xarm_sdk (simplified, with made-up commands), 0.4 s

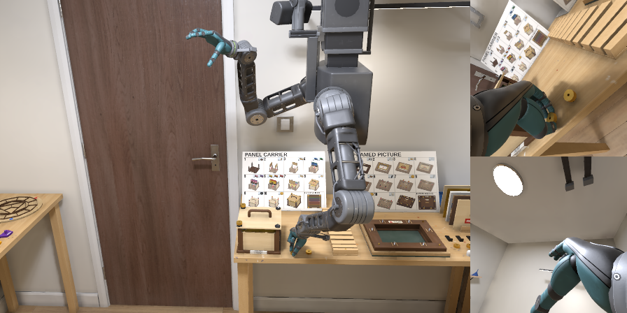R 503 91 834, 53 77 -34, 48 6 88, 96, tips 15 -12 123, 21 106 124, 4 106 125, -13 107 122. L 159 107 18, 32 1 -95, -5 100 -1, 16, tips 15 -32 124, 24 -64 125, 6 -62 125, -10 -40 59. Base. Camera 210 1599 992, 11 -93 -35, -99 -11 -3
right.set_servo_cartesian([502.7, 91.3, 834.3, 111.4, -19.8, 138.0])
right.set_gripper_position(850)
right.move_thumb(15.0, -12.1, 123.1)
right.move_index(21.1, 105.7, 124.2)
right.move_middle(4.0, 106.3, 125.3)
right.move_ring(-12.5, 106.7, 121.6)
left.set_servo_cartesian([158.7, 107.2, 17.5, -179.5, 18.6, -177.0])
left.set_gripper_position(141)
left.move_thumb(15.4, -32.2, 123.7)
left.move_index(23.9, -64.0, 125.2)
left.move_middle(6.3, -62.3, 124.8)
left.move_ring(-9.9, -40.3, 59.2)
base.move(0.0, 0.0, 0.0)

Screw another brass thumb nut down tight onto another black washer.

right.set_servo_cartesian([502.6, 91.5, 834.3, 111.4, -19.8, 138.0])
right.move_thumb(14.9, -12.0, 123.1)
left.set_servo_cartesian([156.6, 113.1, 39.8, -180.2, 18.6, -177.2])
left.set_gripper_position(1)
left.move_thumb(15.3, -40.4, 121.5)
left.move_index(23.0, -57.1, 123.2)
left.move_middle(5.8, -58.0, 123.2)
left.move_ring(-9.9, -42.1, 55.6)
base.move(-0.1, 0.0, 0.0)
